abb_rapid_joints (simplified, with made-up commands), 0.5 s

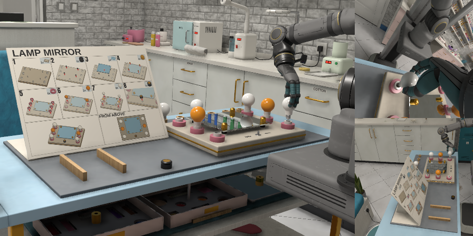R joints 68 49 71 94 -24 101 -139, 370 -100 964, 0 0 -100, -86 50 0, 37, tips 12 13 105, 21 62 106, 6 63 106. Torso joints 538. Base. Camera -549 951 1234, 80 -55 -24, -56 -83 4
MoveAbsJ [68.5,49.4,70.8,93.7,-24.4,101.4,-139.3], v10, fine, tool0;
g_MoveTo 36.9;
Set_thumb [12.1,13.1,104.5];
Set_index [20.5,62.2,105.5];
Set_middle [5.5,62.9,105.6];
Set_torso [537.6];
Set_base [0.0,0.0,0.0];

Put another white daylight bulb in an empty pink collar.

MoveAbsJ [68.2,50.6,69.7,94.7,-25.5,99.5,-139.4], v30, fine, tool0;
g_MoveTo 21.8;
Set_thumb [14.2,25.1,102.5];
Set_index [20.1,56.0,104.4];
Set_middle [5.4,57.5,104.3];
Set_base [0.1,0.1,0.0];
